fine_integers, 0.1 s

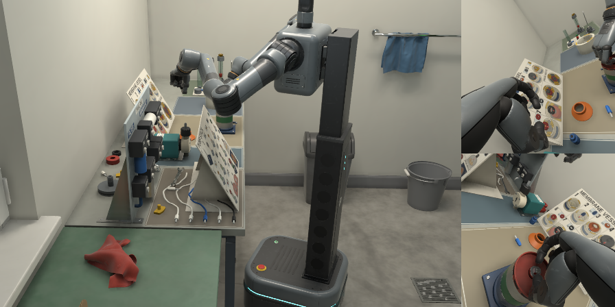R 467 -178 128, 1 3 -100, 57 82 3, 10, tips 17 28 107, 26 64 109, 6 44 74, -13 40 66. L 540 136 284, 12 -9 -99, -75 65 -15, 11, tips 17 -27 108, 26 -66 110, 6 -43 75, -13 -40 66. Base. Camera -447 2035 949, 34 -85 -41, -93 -37 1
46664,-17752,12820,-9371,-29973,-555,959,1702,2804,10714,2554,6433,10887,560,4392,7369,-1314,4041,6587,53952,13647,28425,-12750,27867,-2099,1141,1730,-2689,10781,2569,-6613,10955,560,-4346,7474,-1313,-4038,6631,0,0,0

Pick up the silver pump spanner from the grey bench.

46787,-17767,12766,-6237,-30703,-504,993,1704,2757,10721,2549,6482,10873,560,4385,7465,-1333,4047,6610,53970,13654,28419,-12749,27873,-2103,1149,1737,-2696,10782,2613,-6616,10953,560,-4348,7486,-1330,-4019,6564,-1,0,0
